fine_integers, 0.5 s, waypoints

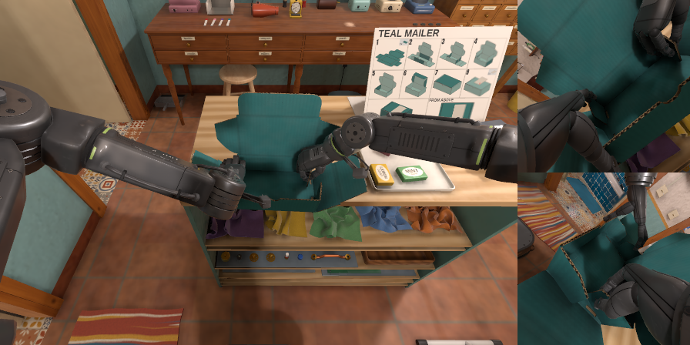R 542 -138 863, 19 -10 -98, 4 99 -9, 0, tips 13 34 104, 18 44 105, 4 42 104, -11 37 100, -23 41 90. L 493 48 874, 16 0 -99, -99 3 -16, 81, tips 4 15 100, 18 -110 90, 3 -114 89, -11 -111 87, -26 -105 71. Base. Head 0 50. Camera 127 -1 1376, 64 0 -77, 0 -100 0
54156,-13754,86321,483,29492,-1411,0,1340,3408,10359,1752,4423,10505,379,4194,10449,-1095,3729,10033,-2310,4136,9046,49262,4820,87388,-21002,21645,-1713,8060,422,1529,10038,1820,-10976,8988,279,-11397,8903,-1076,-11137,8744,-2560,-10455,7064,0,0,0,-14,8725

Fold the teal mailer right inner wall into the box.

54153,-13652,85867,454,29630,-1457,0,1415,7108,7858,1451,1637,8615,406,3862,10289,-924,3383,9875,-2795,3882,8984,49322,4932,86833,-21164,21802,-1471,8060,-352,-581,10371,1811,-10958,9007,303,-10475,9494,-1065,-11135,8722,-2575,-10520,6910,0,-5,-1,-16,8724
